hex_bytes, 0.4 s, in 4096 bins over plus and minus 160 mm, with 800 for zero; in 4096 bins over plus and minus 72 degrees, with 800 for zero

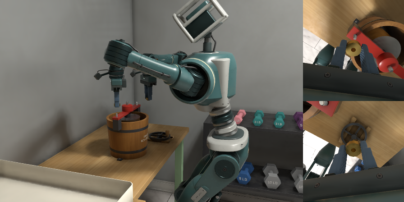R -20 384 1705, 1 100 -1, -43 1 90, 28. L -162 348 1415, -1 100 0, -12 0 99, 28. Base. Camera 634, 0 23 97, 100 1 0

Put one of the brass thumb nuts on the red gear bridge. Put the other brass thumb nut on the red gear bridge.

AD96F872180C7FF791FFF76A8218CA8018067ECFFB800800800
